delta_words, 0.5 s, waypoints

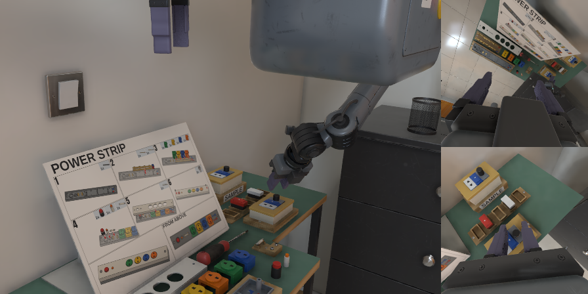R 175 452 1110, -22 78 59, 93 0 36, 31. L -83 60 784, 4 100 3, 20 -3 98, 94. Base. Camera 549, 1 30 95, 100 -4 0

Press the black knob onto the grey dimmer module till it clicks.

R right 37 up 90 near 45 tipaway 0 open 40 L right 0
